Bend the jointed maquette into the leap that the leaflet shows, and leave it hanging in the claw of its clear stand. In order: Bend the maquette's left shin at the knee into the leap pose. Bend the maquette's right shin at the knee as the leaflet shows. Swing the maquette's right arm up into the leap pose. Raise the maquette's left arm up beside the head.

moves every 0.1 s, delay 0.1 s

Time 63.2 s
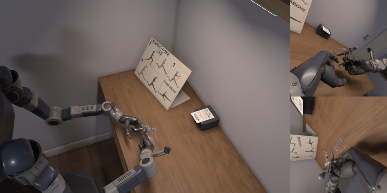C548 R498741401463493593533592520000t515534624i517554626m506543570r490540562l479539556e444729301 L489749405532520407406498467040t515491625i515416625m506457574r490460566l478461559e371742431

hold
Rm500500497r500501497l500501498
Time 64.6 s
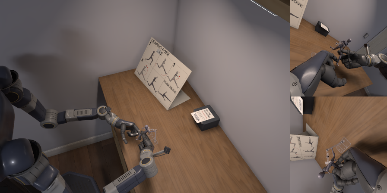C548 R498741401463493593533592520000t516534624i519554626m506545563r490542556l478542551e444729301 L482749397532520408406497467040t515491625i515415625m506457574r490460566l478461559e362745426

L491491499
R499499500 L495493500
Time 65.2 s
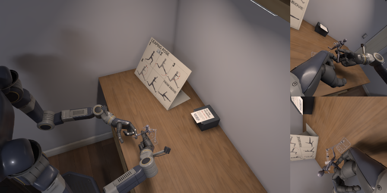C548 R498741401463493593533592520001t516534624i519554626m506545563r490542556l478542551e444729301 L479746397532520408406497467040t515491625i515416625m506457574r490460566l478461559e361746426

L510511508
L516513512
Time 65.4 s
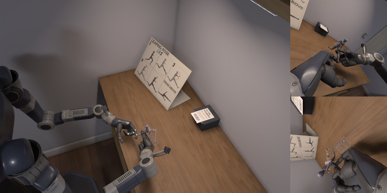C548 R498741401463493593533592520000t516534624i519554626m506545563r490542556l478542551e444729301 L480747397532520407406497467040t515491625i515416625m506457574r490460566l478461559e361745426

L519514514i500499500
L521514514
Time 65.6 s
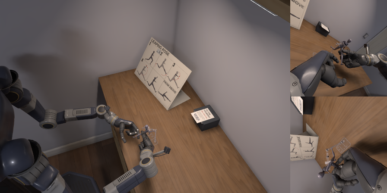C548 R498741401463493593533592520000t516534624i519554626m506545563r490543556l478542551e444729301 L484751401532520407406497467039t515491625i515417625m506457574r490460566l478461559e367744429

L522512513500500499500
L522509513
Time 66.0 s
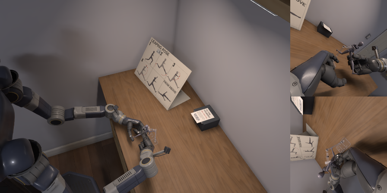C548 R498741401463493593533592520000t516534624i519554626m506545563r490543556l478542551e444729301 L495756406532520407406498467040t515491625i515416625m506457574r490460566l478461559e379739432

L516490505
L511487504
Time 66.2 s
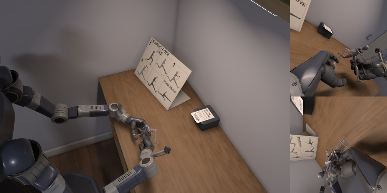C548 R498741401463493593533592520000t516534624i519554626m506545563r490543556l478542551e444729301 L499755408532520407405498467040t515491625i515416625m506457574r490460566l478461559e383736433

L507486503
L502486501e503496507
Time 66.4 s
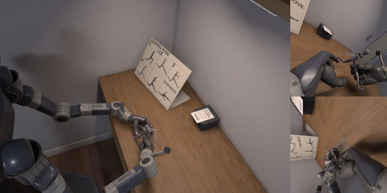C548 R498741401463493593533592520000t517534624i519554626m506545563r490543556l478542551e444729301 L501753409532520407406498467040t515491625i515416625m506457574r490460566l478461559e384736433

L500485500
L498487500
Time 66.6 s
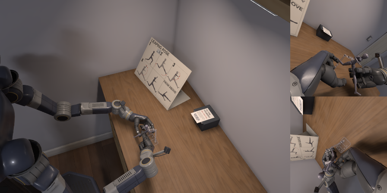C548 R498741401463493593533592520000t516534624i519554626m506545563r490543556l478542551e444729301 L502749409532520407406498467040t515491625i515416625m506457574r490460566l478461559e384735435

L497490499
hold
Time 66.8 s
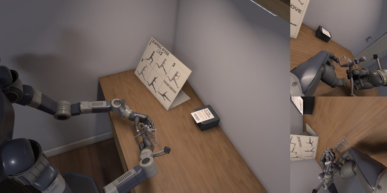C548 R498741401463493593533592520000t516534624i519554626m506545563r490543556l478542551e444729301 L502747409532520407406498467040t515491625i515415625m506457574r490460566l478461559e384735435

hold
hold
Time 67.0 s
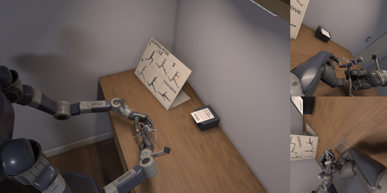C548 R498741401463493593533592520000t516534624i519554626m506545563r490543556l478542551e444729301 L502746408532520407406498467040t515491625i515415625m506457574r490460566l478461559e383735435

Rt504515495 L498500505
L496499510
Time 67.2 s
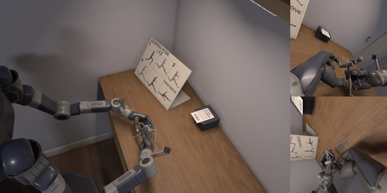C548 R498741401463493593533592520000t516534624i519554626m506545563r490543556l478542551e444729301 L502746408532520407406498467040t515491625i515415625m506457574r490460566l478461559e383735435

L491493510
L486485507
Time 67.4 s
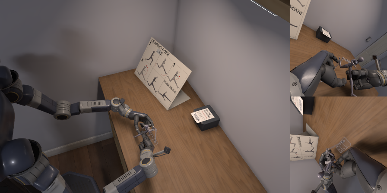C548 R498741401463493593533592520000t517534624i519554626m506545563r490543556l478542551e444729301 L501746411532520407406498467040t515491625i515415625m506457574r490460566l478461559e383735436

L483478502
L481473498
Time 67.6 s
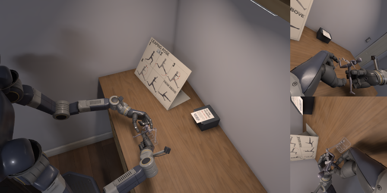C548 R498741401463493593533592520000t517534624i519554626m506545563r490543556l478542551e444729301 L499743412532520407406498467040t515491625i515416625m506457574r490460566l478461559e381736436

L481472493
L482473490
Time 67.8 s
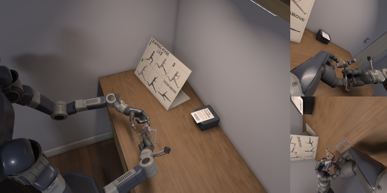C548 R498741401463493593533592520000t517534624i519554626m506545563r490543556l478542551e444729301 L495738412532520408406498467040t515491625i515416625m506457574r490460566l478461559e377738437

L485479486
L489485484
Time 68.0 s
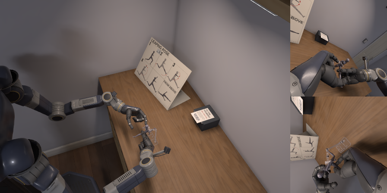C548 R498741401463493593533592520000t517534624i519554626m506545563r490543556l478542551e444729301 L491732409532520408406498467040t515491625i515416625m506457574r490460566l478461559e374739436

L493494483
L495503485
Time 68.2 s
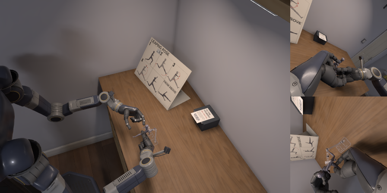C548 R498741401463493593533592520000t517534624i519554626m506545563r490543556l478542551e444729301 L489729406532520408406498467040t515491625i515416625m506457574r490460566l478461559e372740435

L495509494
L496512502
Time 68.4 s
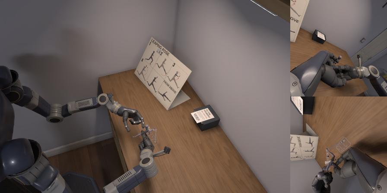C548 R498741401463493593533592520000t517534624i519554626m506545563r490543556l478542551e444729301 L488729402532520407406498467040t515491625i515416625m506457574r490460566l478461559e371741434

L498513506
L499512507
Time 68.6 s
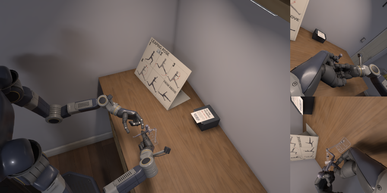C548 R498741401463493593533592520000t517534624i519554626m506545563r490543556l478542551e444729301 L487732403532520407406498467040t515491625i515416625m506457574r490460566l478461559e370741434

L501510507
L503509507
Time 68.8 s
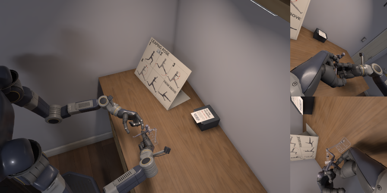C548 R498741401463493593533592520000t517534624i519554626m506545563r490543556l478542551e444729301 L487735404532520407406498467040t515491625i515416625m506457574r490460566l478461559e370742433

L505505507
L506502507
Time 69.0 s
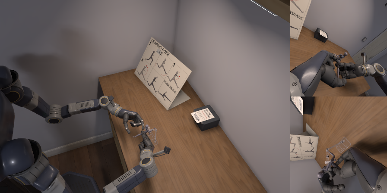C548 R498741401463493593533592520000t517534624i519554626m506545563r490543556l478542551e444729301 L488737406532520407406498467040t515491625i515416625m506457574r490460566l478461559e371741434

L507500506
L506499505
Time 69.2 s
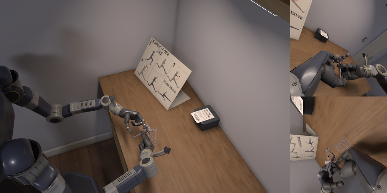C548 R498741401463493593533592520000t517534624i519554626m506545563r490543556l478542551e444729301 L490738407532520407406498467040t515491625i515416625m506457574r490460566l478461559e372741434

L503499503
hold
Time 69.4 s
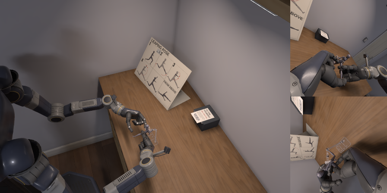C548 R498741401463493593533592520000t517534624i519554626m506545563r490543556l478542551e444729301 L492738408532520407406498467040t515491625i515416625m506457574r490460566l478461559e374740435

hold
hold
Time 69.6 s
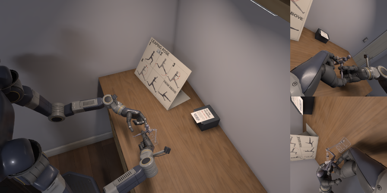C548 R498741401463493593533592520000t518534624i519554626m506545563r490543556l478542551e444729301 L492738409532520407406498467040t515491625i515416625m506457574r490460566l478461559e374739435

L497498504
L496497508
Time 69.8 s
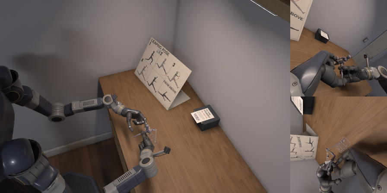C548 R498741401463493593533592520000t518534624i519554626m506545563r490543556l478542551e444729301 L492738408532520407406498467040t515491625i515416625m506457574r490460566l478461559e374739435

L501498509
L508499508
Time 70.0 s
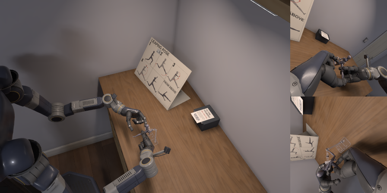C548 R498741401463493593533592520000t518534624i519554626m506545563r490543556l478542551e444729301 L491737410532520407406498467040t515491625i515416625m506457574r490460566l478461559e374740436

L513500502
L513501496
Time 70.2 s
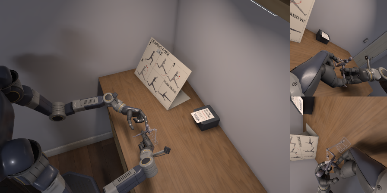C548 R498741401463493593533592520000t518534624i519554626m506545563r490543556l478542551e444729301 L493737412532520407406498467040t515491625i515416625m506457574r490460566l478461559e376738436

L509501491
L503501489
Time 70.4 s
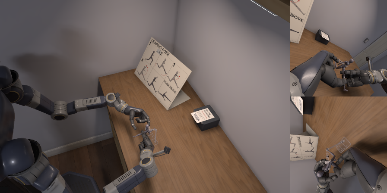C548 R498741401463493593533592520000t517534624i519554626m506545563r490543556l478542551e444729301 L497738411532520407406498467040t515491625i515416625m506457574r490460566l478461559e379737437

L495502493
L488501498
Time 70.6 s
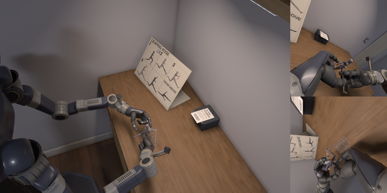C548 R498741401463493593533592520000t518534624i519554626m506545563r490543556l478542551e444729301 L498738409532520407406498467040t515491625i515416625m506457574r490460566l478461559e380737436

L486498500
L486496500
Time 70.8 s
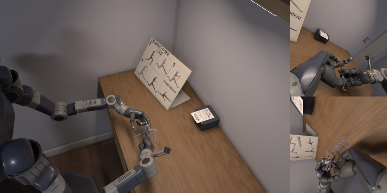C548 R498741401463493593533592520001t517534624i519554626m506545563r490543556l478542551e444729301 L496738408532520407406498467040t515491625i515416625m506457574r490460566l478461559e378738435

L486495498e489505502
L486494496
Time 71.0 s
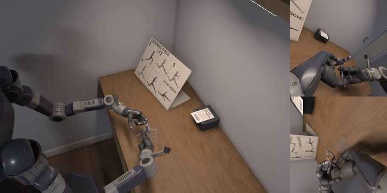C548 R498741401463493593533592520001t517534624i519554626m506545563r490543556l478542551e444729301 L493738408532520407406498467040t515491625i515415625m506457574r490460566l478461559e375739435

L488492496
L490490497500500500500
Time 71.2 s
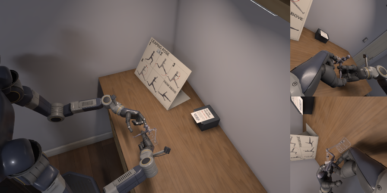C548 R498741401463493593533592520000t517534624i519554626m506545563r490543556l478542551e444729301 L490737407532520408406498467040t515491625i515415625m506457574r490460566l478461559e372740435

L493488498i500501500
L496487498
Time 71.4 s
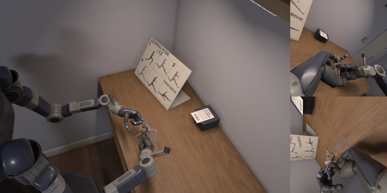C548 R498741401463493593533592520000t517534624i519554626m506545563r490543556l478542551e444729301 L488735406532520408406498467040t515491625i515415625m506457574r490460566l478461559e371741435

L498488498i500501500
L499490499
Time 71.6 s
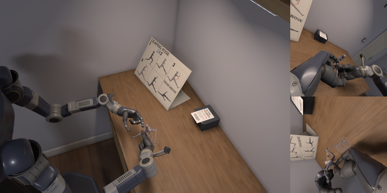C548 R498741401463493593533592520000t517534624i519554626m506545563r490543556l478542551e444729301 L488732406532520408406498467040t515491625i515416625m506457574r490460566l478461559e371741435

hold
L499498500
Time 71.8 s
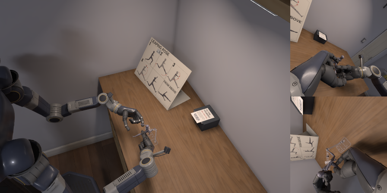C548 R498741401463493593533592520001t517534624i519554626m506545563r490543556l478542551e444729301 L488730406532520408406498467040t515491625i515416625m506457574r490460566l478461559e371741435

hold
L499499500
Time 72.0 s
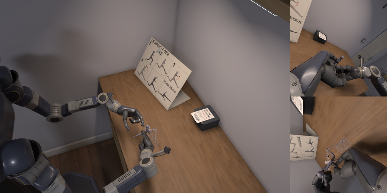C548 R498741401463493593533592520001t517534624i519554626m506545563r490543556l478542551e444729301 L488730406532520408406498467040t515491625i515416625m506457574r490460566l478461559e371741435

L499499501
L498500505i501500500
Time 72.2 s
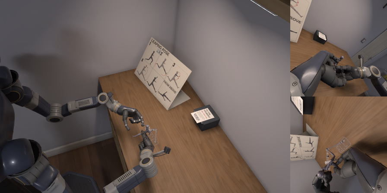C548 R498741401463493593533592520001t518534624i519554626m506545563r490543556l478542551e444729301 L488730406532520408406498467040t515491625i515416625m506457574r490460566l478461559e371741435

L497499509
L500495509
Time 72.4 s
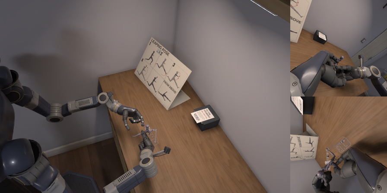C548 R498741401463493593533592520000t518534624i519554626m506545563r490543556l478542551e444729301 L488730407532520408406498467040t515491625i515416625m506457574r490460566l478461559e371741436

L504489506i500499500
L506486498
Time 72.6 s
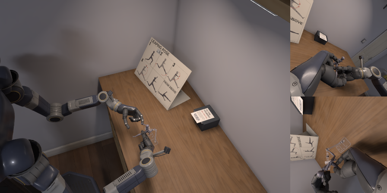C548 R498741401463493593533592520000t518534624i519554626m506545563r490543556l478542551e444729301 L488729408532520408406498467040t515491625i516416625m506457574r490460566l478461559e372740436

L506485491
L503487487
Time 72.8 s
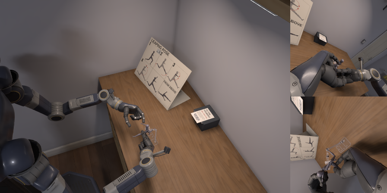C548 R498741401463493593533592520000t518534624i519554626m506545563r490543556l478542551e444729301 L489726408532520407406498467040t515491625i516416625m506457574r490460566l478461559e374739437

L500492486
L495499491
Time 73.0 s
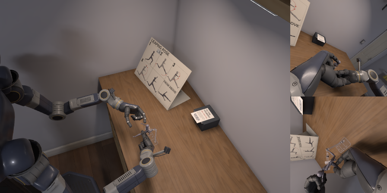C548 R498741401463493593533592520000t518534624i519554626m506545563r490543556l478542551e444729301 L491723406532520407406498467040t515491625i516416625m506457574r490460566l478461559e375739437

L491505497
L489509502
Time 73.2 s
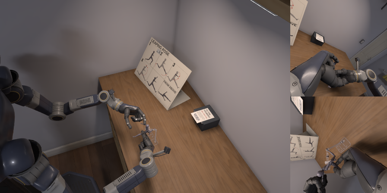C548 R498741401463493593533592520000t518534624i519554626m506545563r490543556l478542551e444729301 L490723403532520408406498467040t515491625i516416625m506457574r490460566l478461559e374740436

L489509505
L492507505
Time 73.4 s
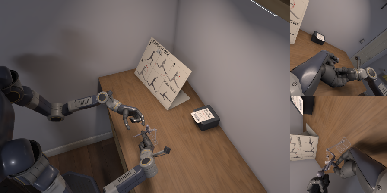C548 R498741401463493593533592520000t518534624i519554626m506545563r490543556l478542551e444729301 L488725403532520408406498467040t515491625i516416625m506457574r490460566l478461559e372740436

L495505503i499500500
L497503502
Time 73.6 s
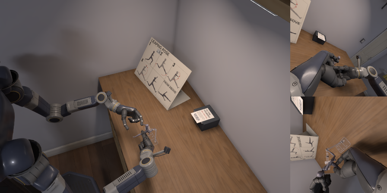C548 R498741401463493593533592520000t518534624i519554626m506545563r490543556l478542551e444729301 L486727405532520408406498467040t515491625i516415625m506457574r490460566l478461559e371741435

hold
hold
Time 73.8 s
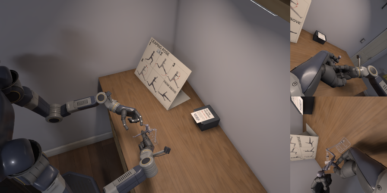C548 R498741401463493593533592520000t518534624i519554626m506545563r490543556l478542551e444729301 L486728405532520408406498467040t515491625i515415625m506457574r490460566l478461559e370741435

hold
Rt502508498i500493498 L499494500495500506500t500493500i500509500
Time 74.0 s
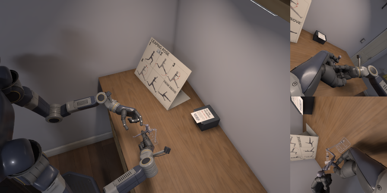C548 R498741401463493593533592520000t518534624i519554626m506545563r490543556l478542551e444729301 L486728405532520408406498467040t515491625i515415625m506457574r490460566l478461559e370741435

Rt500499500i500499500 L499489499490500513500t500489500i500512500
Rt500498500i500501500 L497489499488500515500t500490500
